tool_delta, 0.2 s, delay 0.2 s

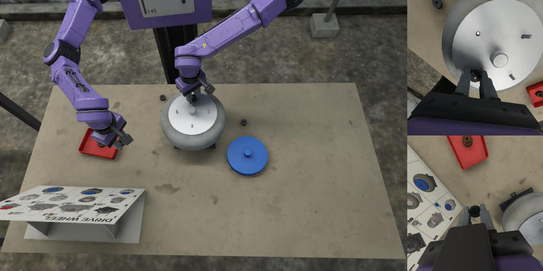R -302 758 330, 1 100 0, 42 0 91, 24. L -66 792 524, 0 100 0, -80 0 -60, 24. Base. Camera 957, -3 91 42, 100 3 0

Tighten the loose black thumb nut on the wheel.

R499500500500500500490 L501499500500500611476 B500500500
